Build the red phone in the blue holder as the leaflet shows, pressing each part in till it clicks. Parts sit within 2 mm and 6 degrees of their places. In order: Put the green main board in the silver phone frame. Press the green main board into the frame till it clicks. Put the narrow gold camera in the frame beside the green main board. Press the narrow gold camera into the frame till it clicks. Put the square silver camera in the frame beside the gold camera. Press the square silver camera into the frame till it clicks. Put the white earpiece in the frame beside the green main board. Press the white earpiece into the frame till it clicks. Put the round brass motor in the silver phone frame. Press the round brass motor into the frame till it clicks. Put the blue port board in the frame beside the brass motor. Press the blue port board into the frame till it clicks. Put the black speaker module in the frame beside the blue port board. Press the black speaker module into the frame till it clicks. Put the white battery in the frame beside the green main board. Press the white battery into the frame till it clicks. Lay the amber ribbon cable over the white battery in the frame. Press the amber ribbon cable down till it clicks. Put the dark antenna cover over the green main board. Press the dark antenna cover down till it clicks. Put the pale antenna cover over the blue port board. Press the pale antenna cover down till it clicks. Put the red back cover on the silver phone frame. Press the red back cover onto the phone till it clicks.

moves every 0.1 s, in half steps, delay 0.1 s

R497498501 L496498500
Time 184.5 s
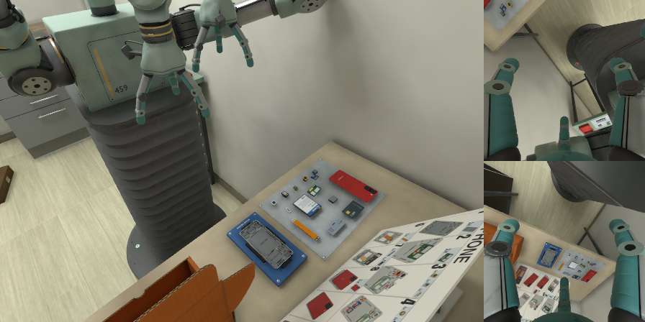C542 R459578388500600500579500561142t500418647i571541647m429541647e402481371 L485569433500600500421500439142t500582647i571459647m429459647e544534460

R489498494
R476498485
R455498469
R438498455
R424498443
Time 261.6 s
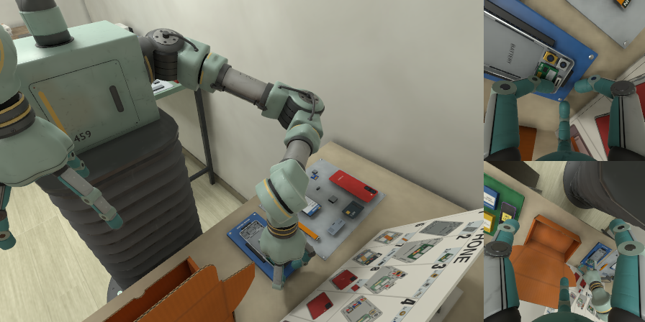C542 R433578314500600500575500566142t500418647i571541647m429541647e373489292 L519649323507599492598495520035t500526633i522487632m478488633e534589395

L495480504
hold
hold
hold
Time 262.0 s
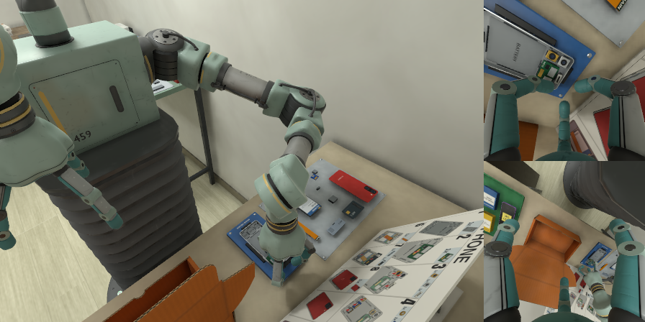C542 R433578314500600500575500566142t500418647i571541647m429541647e373489292 L519646323507599492598495520035t500526633i522487632m478488633e535588396

L499484502503500499500t500504500i503498500m497498500
L500472504504500500500t500509503i510494507m489494506
L501466514511500501500t500513510i516491514m484490513
L502472530515500501500t500514512m487492512
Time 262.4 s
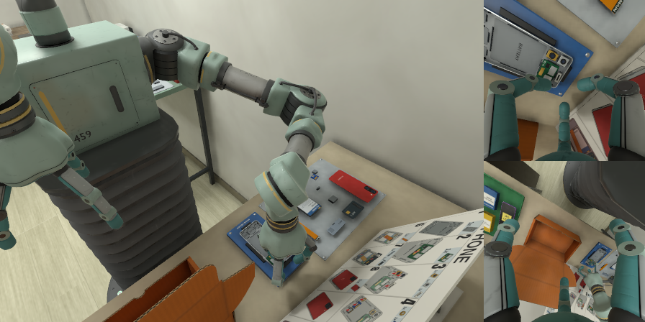C542 R433578314500600500575500566142t500418647i571541647m429541647e373489292 L519643324507600494598494520056t500534637i532481640m468482640e535585395

L505484549521498503500t500510509
L509492559525498504500i502499502m498499502
L509498562525498504500
L509500555523500504500t500501500
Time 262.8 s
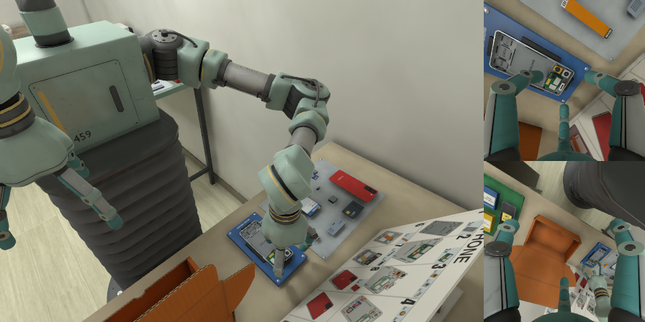C542 R433578314500600500575500566142t500418647i571541647m429541647e373489292 L521642333505600507598494520073t500544646i539477647m461477646e537581396

L505498537t500501500
hold
hold
hold
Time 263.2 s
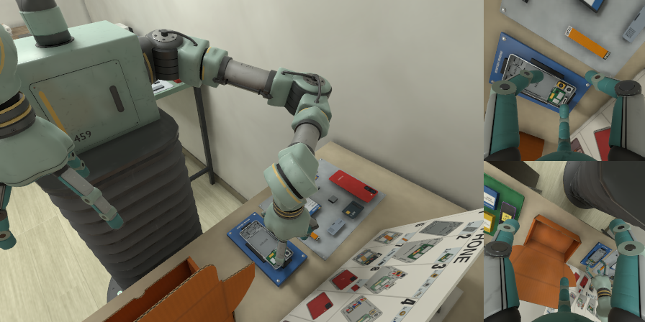C542 R433578314500600500575500566142t500418647i571541647m429541647e373489292 L521642337504599513598493519074t500545647i539477647m461477646e537580397

hold
L497502489496500500500t500493494i493504491m507504492
L493508476489500499500t500489490i490506487m510506488
L490512465483500498500t500488488i490506488m510506488
L488514459480500496500t500490492i490506494m509505493
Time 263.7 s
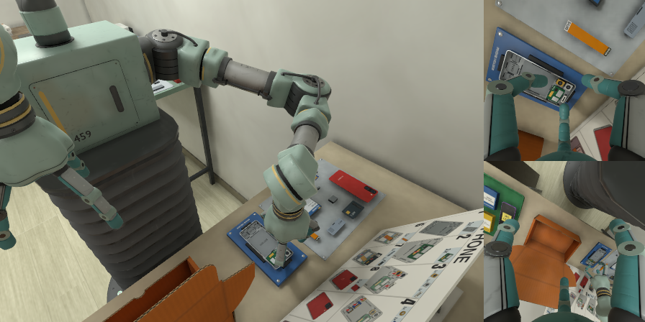C542 R433578314500600500575500566142t500418647i571541647m429541647e373489292 L521643335505599510598493519054t500536639i530483637m470483637e537580397

L489514458479500497500i497502498m503502497
L489514458479500497500t500496498i497502499m504502499
L490514460480500498500t500497499i498501499m503502500
L491512466483500498500t500499501i488507494m511506495
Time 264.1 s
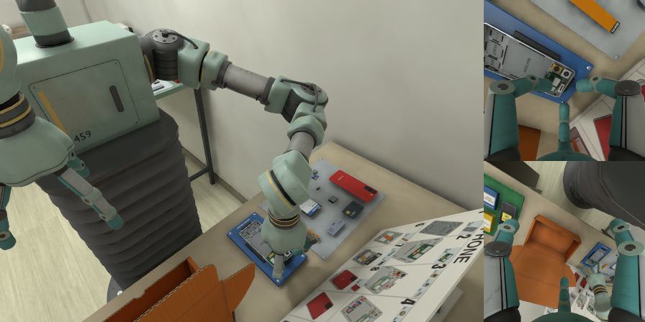C542 R433578314500600500575500566142t500418647i571541647m429541647e373489292 L519645327506600498598494520039t500527633i524486633m476486633e536585396

L494506478488500498500t500506502i498501500m501501500
Lt500496498i497502499m503502499
L496498498t500497499i504497502m496498502
Lt500497499
